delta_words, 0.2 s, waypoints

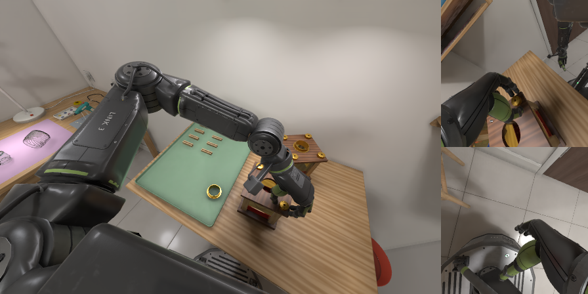R 267 980 -258, -37 77 52, 52 64 -57, 96, tips 15 -12 123, 21 106 124, 4 106 125, -13 107 122, -28 104 102. L 175 409 152, 0 100 0, -85 0 53, 31, tips 15 -24 124, 24 -70 126, 6 -70 125, -10 -40 66, -21 -39 60. Base. Head 19 48. Camera 1425, 0 74 67, 100 0 0

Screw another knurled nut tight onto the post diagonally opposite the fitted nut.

R right 0 tipaway 0i500500500r500500500 L near 1 ccw 16 open 1t500501500i500499500m500500500r500500499l500500500 B500500500
